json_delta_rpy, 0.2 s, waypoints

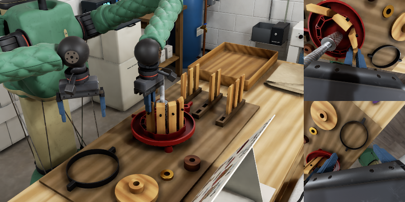R 767 -325 1095, 0 0 -100, -59 -81 0, 110. L 823 -86 1035, 0 0 -100, 13 -99 0, 11. Camera 1528 -812 1629, -60 63 -49, 73 68 -3

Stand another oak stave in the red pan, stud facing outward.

{"right": {"position": {"x": 0.0, "y": 0.0, "z": 0.1}}, "left": {"position": {"x": -0.1, "y": 0.6, "z": -1.6}, "rotation": {"roll": -0.2, "pitch": 0.2, "yaw": 0.0}, "grip": 0.25}}
